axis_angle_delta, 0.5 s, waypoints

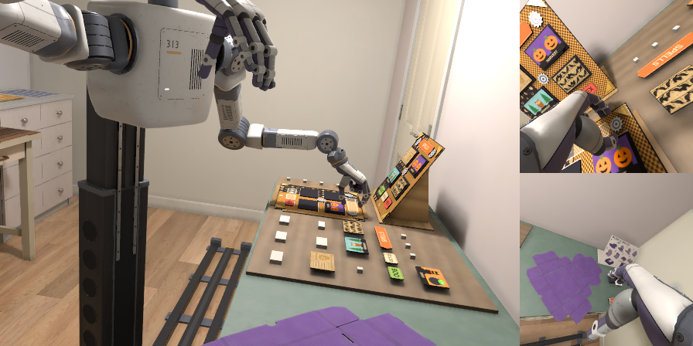R 477 -261 479, 0 0 -100, 100 0 0, 96, tips 15 -12 123, 21 106 124, 4 106 125, -13 107 122, -28 104 102. L 368 592 56, 1 1 -100, -89 -45 -2, 40, tips 15 -22 123, 23 -76 125, 6 -77 124, -10 -40 65, -21 -39 58. Base. Camera 884 -794 517, -52 81 -26, 82 56 10

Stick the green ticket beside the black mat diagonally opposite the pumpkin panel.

right position: 0.1 0.0 0.0; thumb: 0.0 0.0 0.0
left position: 7.9 -10.0 0.7; rotation: -0.40 0.92 0.00 1.1; gripper: 3.7; thumb: 0.0 0.3 0.1; index: 0.0 0.2 0.0; middle: 0.0 0.2 0.1; ring: 0.0 0.0 0.1; little: 0.0 0.0 0.2
base: 0.0 0.0 0.0
